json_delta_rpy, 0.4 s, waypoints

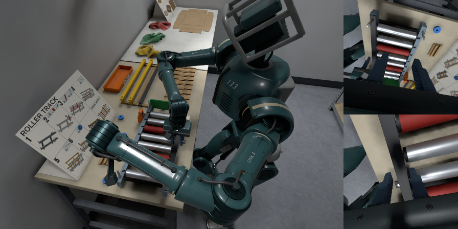R 313 75 76, 0 -1 -100, 97 -22 0, 32. L 477 292 263, -8 -33 -94, 98 -22 -1, 45. Base. Camera 338 681 843, 0 -71 -70, -100 1 0

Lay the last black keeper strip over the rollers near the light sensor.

{"right": {"position": {"x": 13.4, "y": -38.9, "z": 43.7}, "rotation": {"roll": 0.0, "pitch": 0.0, "yaw": -0.1}}, "left": {"position": {"x": 0.2, "y": 0.1, "z": -0.2}}, "base": {"forward": 0.1, "left": 0.2, "turn_left": 0.0}}
